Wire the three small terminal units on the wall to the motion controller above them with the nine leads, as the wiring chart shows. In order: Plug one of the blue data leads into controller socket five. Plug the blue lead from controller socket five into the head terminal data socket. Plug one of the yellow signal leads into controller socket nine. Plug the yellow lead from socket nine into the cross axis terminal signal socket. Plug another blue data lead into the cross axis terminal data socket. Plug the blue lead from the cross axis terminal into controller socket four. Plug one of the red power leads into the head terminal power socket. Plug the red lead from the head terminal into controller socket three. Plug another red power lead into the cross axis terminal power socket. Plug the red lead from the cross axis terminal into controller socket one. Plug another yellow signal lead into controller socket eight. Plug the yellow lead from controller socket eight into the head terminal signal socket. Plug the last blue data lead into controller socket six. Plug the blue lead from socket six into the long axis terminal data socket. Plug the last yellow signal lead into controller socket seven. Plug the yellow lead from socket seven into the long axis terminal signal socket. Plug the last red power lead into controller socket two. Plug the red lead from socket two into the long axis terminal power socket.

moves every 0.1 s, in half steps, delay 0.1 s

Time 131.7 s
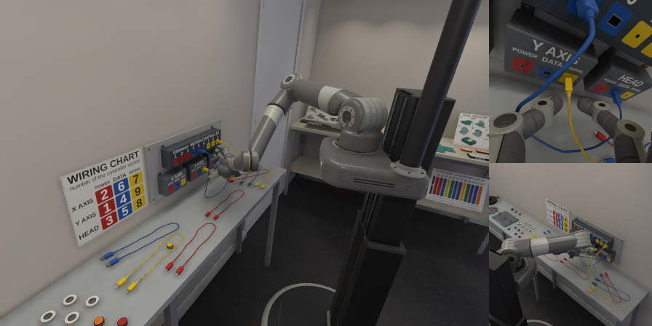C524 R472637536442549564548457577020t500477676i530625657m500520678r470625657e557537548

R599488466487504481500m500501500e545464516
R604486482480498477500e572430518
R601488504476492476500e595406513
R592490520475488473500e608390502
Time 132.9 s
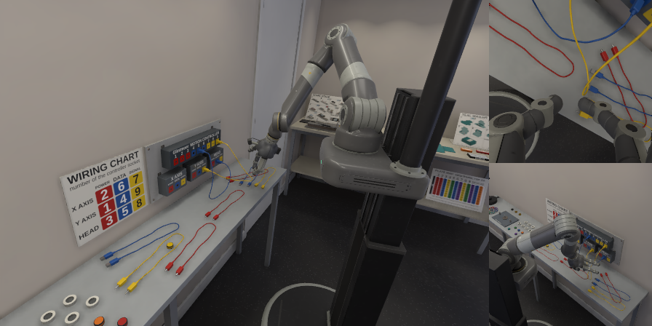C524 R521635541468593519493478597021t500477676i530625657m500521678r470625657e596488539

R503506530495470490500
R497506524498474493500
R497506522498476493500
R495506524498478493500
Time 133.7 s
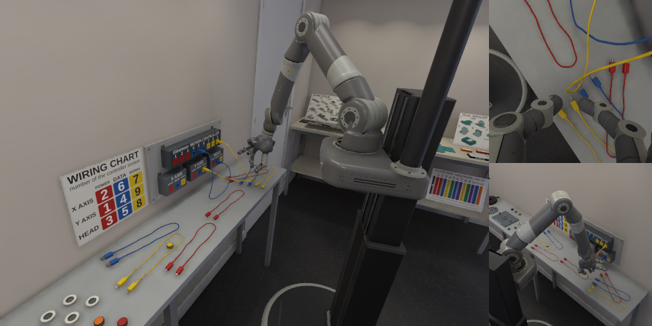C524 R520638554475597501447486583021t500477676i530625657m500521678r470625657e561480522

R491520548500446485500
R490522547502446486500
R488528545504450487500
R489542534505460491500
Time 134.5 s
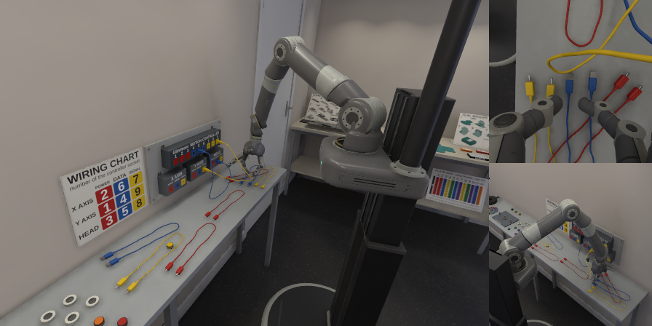C524 R517653569493599493408496539021t500477676i530625657m500521678r470625657e544500527

R500506500
R500500500
hold
hold
R499512497
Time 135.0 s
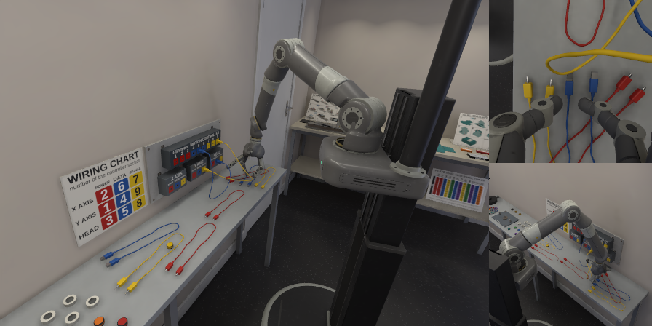C524 R517656569493600494408496539021t500477676i530625657m500521678r470625657e544502528

R499528497
R499540496
R497544495499502502500
R499538496
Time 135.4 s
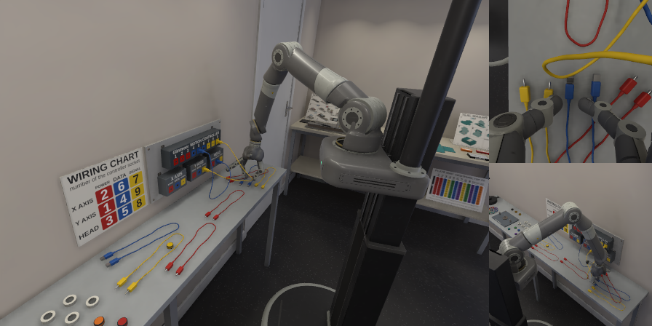C524 R517661568493600494408496539021t500477676i530625657m500521678r470625657e543506529

R501528498
R501520498
R500516500t500502500m500498500
R500512500t500505500m500495500
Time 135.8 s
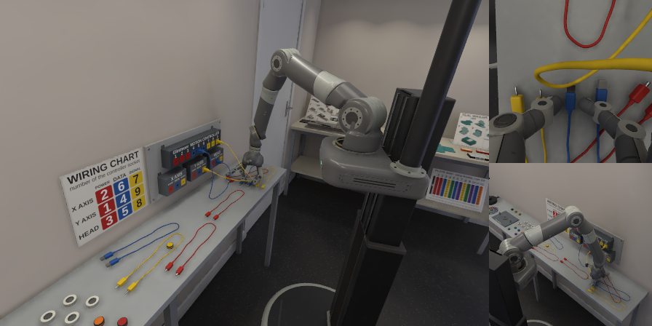C524 R517668567492599493408495540021t500477676i530625657m500521678r470625657e542511532

Rm500495500
Rm500495500
Rt500504500m500495500
Rt500504500m500495500
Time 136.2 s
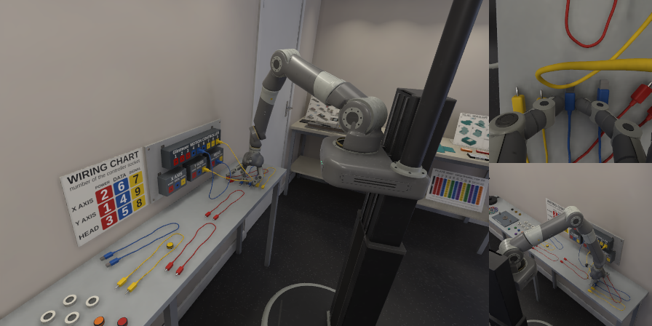C524 R517668567493600493408496540014t500480676i530625657m500517678r470625657e542511532

Rt500501500m500497499
Rt500504499i500497503m500493497r500496504
Rt500507497i500493506m500489494r500493506
Ri500493506m500489495r500493506
Rt500508498i500492506r500492506
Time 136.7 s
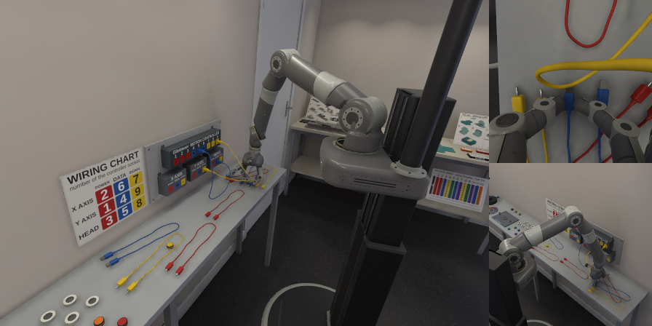C524 R517668567493600493408496540011t500480676i530622659m500514678r470622659e542511531

R497502501t500508498i500492506r500492506
R497492501i500492506r500492506
R499472502i500492505r500492505
R501450503t500508497i500492505r500492505
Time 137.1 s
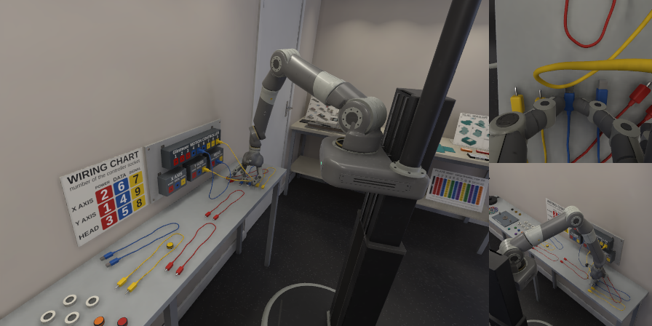C524 R516668568492600494408496540010t500480676i530613667m500514677r470613667e542511531

R501432509500506500500i500492505r500492505
R501420517497514501500i500492505r500492505
R503406532495522503500e514446475
R507394546493530502500e517448474
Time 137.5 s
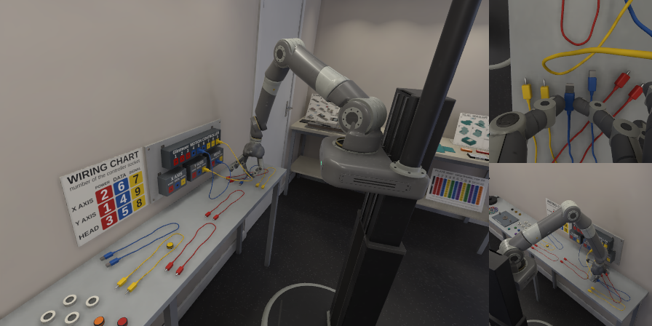C524 R517653570491599494410495544010t500481676i530603673m500514677r470603673e545500528

R505388552491534501500
R506386554491536501500
R506386554492538504500
R508384555492538504500
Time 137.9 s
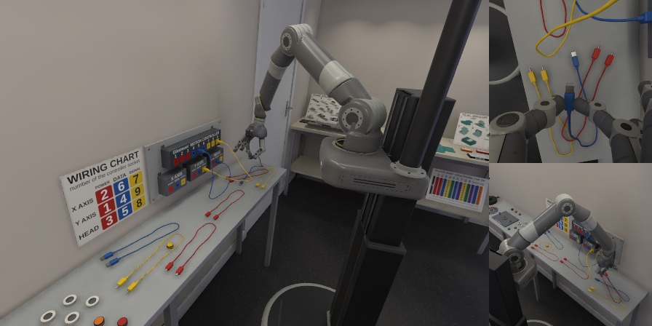C524 R518629581487599492424496565010t500481676i530600675m500514677r470600675e550489522

R509384553492536504500
R506384554494536505500
R506386554494536506500
R509386553494536506500
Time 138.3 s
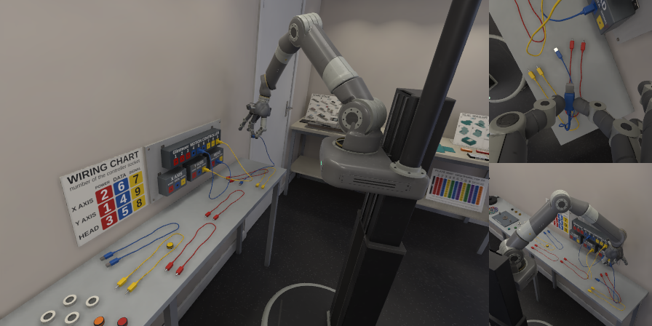C524 R520603593481598492446496584010t500481676i530600675m500514677r470600675e555481519

R509386553494538506500
R507384552496538507500
R507386552496536507500
R509386553496536507500
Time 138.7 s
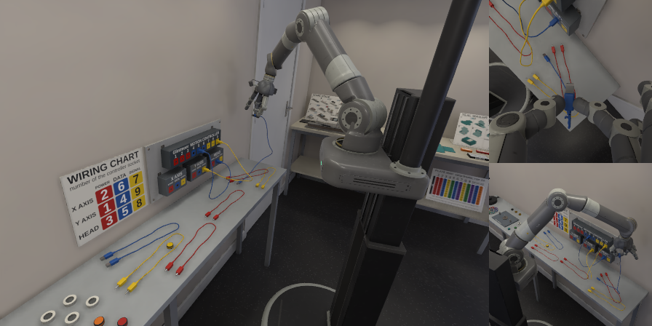C524 R522577604474596495473498596010t500481676i530600675m500514677r470600675e560476517

R509386553498536508500
R505388550500536508500m500491497r500499500
R505398545500532506500
R504412541498528506500
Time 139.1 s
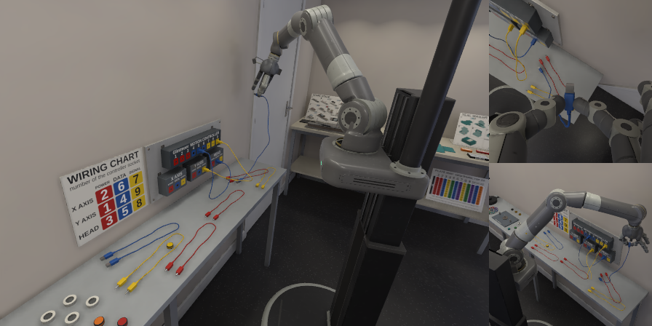C524 R524551616468595502502499600010t500481676i530600675m500514677r470599675e564475518

R501454525498522506500t500508497r500497501
R494508505501516504500
R486542483499510504500
R480552464495508503500r500498501
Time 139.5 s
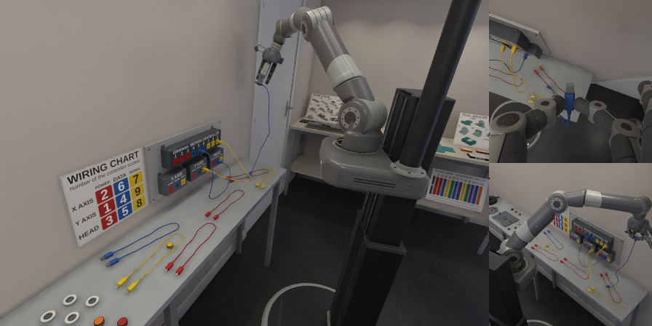C524 R524541622465594507519500598010t500481676i530600675m500514678r470597675e565476519

R474554448491512503500
R468552434488516505500e480478456
R461548423486520506500
R459548418483522507500
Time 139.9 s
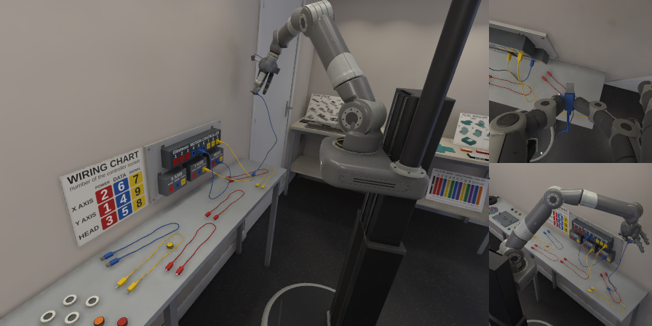C524 R518553611463593504528507596010t500481676i530600675m500514678r470595676e561472512

R460548419482522509500
R462548419484522510500
R460548419484522510500
R458548420484522510500
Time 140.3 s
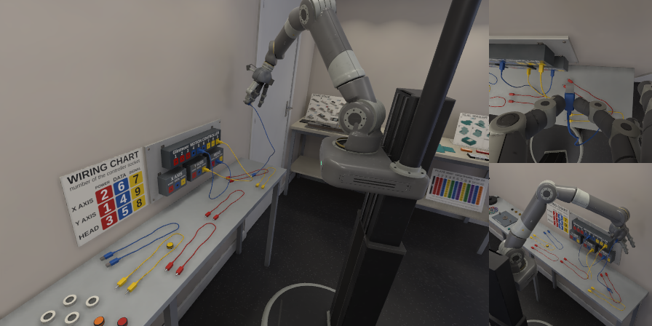C524 R509564593456590500544521587010t500481676i530600675m500514678r470595676e559467502

R451550435486520510500
R447552450489516509500
R442552471492512506500
R440548492494508505500
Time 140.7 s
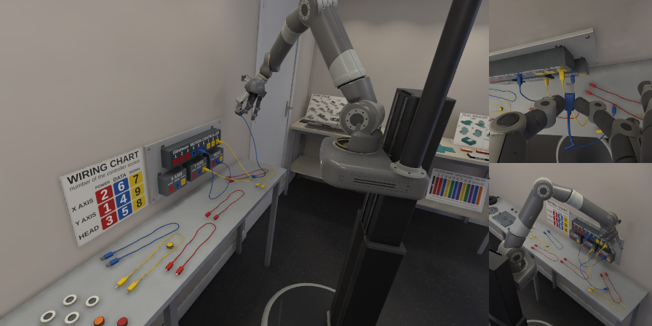C524 R499573579450587498553532578010t500481676i530600675m500514678r470595676e557466497

R441542507497504503500
R446534519499502502500
R449530522
R454528521
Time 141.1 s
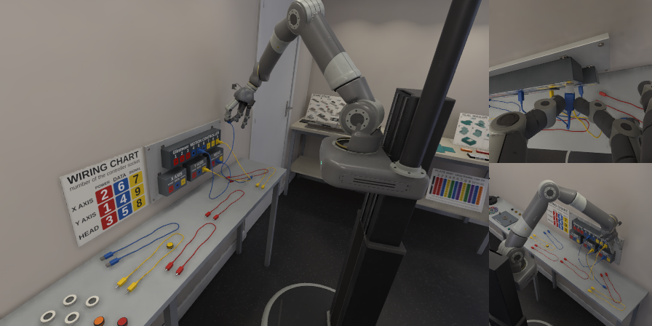C524 R484585579448585497557537574010t500481676i530600675m500514678r470595676e549473502

R465522518
R477514514
R487506507
hold
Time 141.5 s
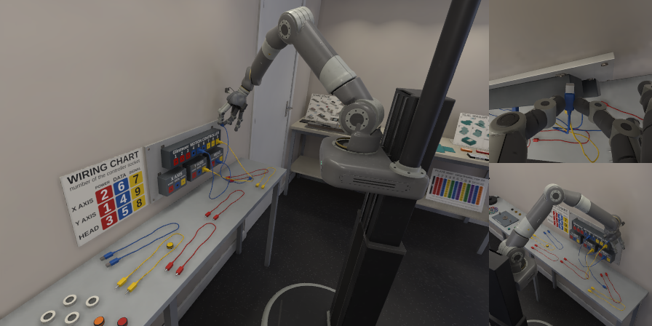C524 R476590583448585497557537574010t500481676i530600675m500514678r470595676e543480506

hold
R500498500
hold
hold
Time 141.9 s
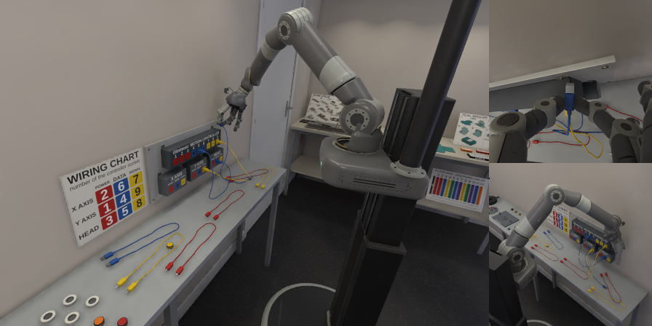C524 R476590583447585498557537574010t500481676i530600675m500514678r470595676e543480506

hold
hold
R500500500
R498502499505502497500m500492497
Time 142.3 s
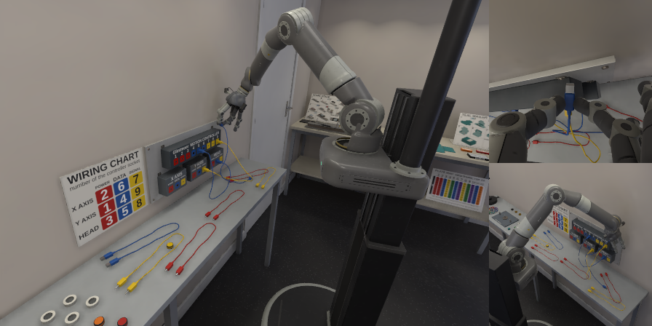C524 R476590583447585498557537574010t500481676i530600675m500514678r470595676e543480506

R497502497511502493500m500493498
R495502494511500491500t500507497
R495502494511500491500
R495504496513502492500
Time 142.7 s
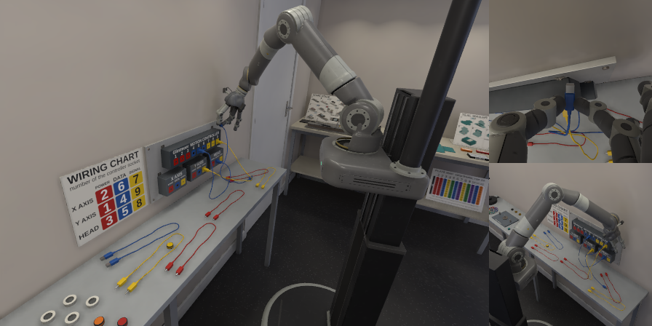C524 R475590582451587503558530575010t500481675i530600675m500515678r470595676e541479502

R495504496513502492500
R495502494514502490500
R495502494514502490500t500505499
R495502496512500489500
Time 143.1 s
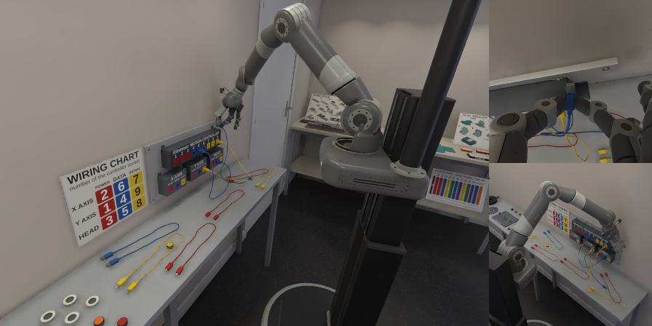C524 R474591582457590512561519577010t500482675i530600675m500515679r470595676e538478496

R495504496511500491500
R495504496511502491500
R495504494511502493500
R499504497
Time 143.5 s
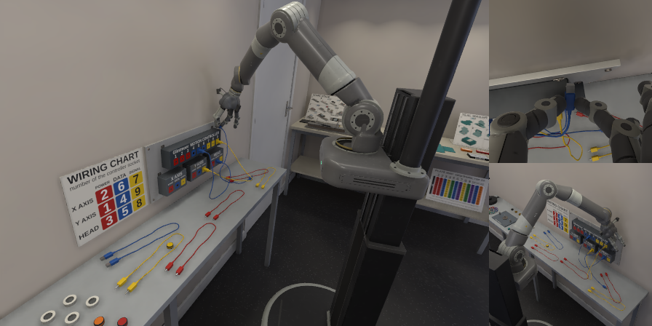C524 R473592581464591520562507578010t500482675i530600675m500515679r470595676e535479491

R500506500
R498508506495500503500
R498508508489500507500
R498508508483500514500
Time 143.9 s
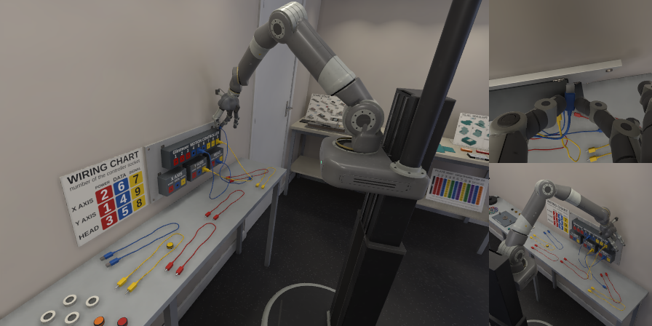C524 R473593581465591522563506578010t500482675i530600675m500515679r470595676e534479490

R500508508479500519500
R502506507485500522500
R501508504492502525500
R500508500502506528500
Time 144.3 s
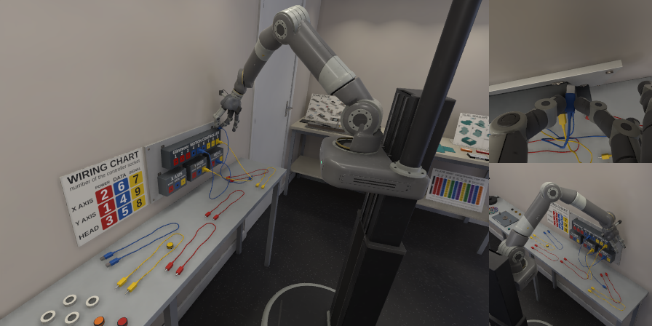C524 R472594583453588511561523576010t500482676i530600675m500515678r470595676e539480500

R501510498508508528500
R503508497510508528500
R502506494511510526500
R502506494513510525500
